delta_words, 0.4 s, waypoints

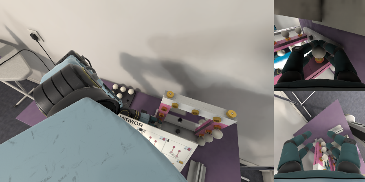R 484 422 -24, 0 100 0, -84 0 -54, 39, tips 18 -27 131, 19 28 131, -19 27 131, -19 -27 131. L 115 674 212, 83 53 -18, -47 83 30, 0, tips 19 4 130, 19 -8 131, -19 -21 131, -19 19 131. Base. Head 52 56. Camera 1479, 0 83 56, 100 0 0

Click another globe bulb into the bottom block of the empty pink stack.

R near 1 close 1t500500500i500500500m500500500r500500500 L left 2 near 4 tipaway 0t499491495i500515493m500516494r500485495 B500500500 E499500
